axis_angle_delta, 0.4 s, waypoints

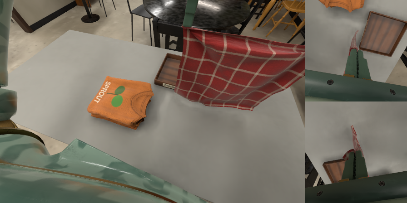R 515 -217 305, 0 1 -100, -100 -7 0, 2. L 494 70 324, 0 -1 -100, 100 7 0, 1. Base. Camera 174 27 456, 49 21 -84, 39 -92 0

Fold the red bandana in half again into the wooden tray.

right position: 0.3 0.1 -2.1; rotation: -0.41 -0.33 -0.85 0.1; gripper: 0.0
left position: 0.3 0.0 -1.0; rotation: 0.29 0.63 -0.72 0.1; gripper: 0.0
base: 0.0 0.0 0.0
